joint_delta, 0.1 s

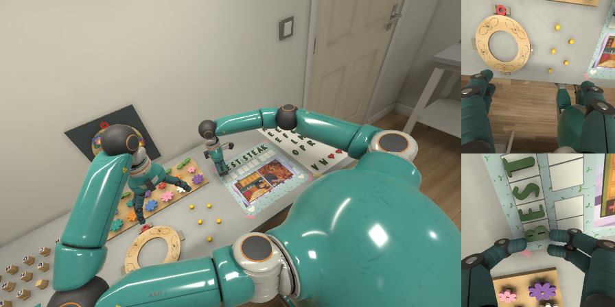R joints 120 20 -73 58 -91 92 77, 568 82 15, -1 -1 -100, -98 22 1, 28, tips 0 -24 129, 12 22 130, -12 19 130. L joints 106 101 -37 115 -60 115 -39, 385 338 235, 0 -1 -100, 0 -100 1, 126, tips 0 75 145, 12 -74 147, -12 -74 147. Torso joints 343. Base. Camera -43 298 717, 66 -30 -69, -55 -82 -17

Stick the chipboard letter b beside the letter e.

R497498499497498497512497t500501500i500498499m500500500 B500500500
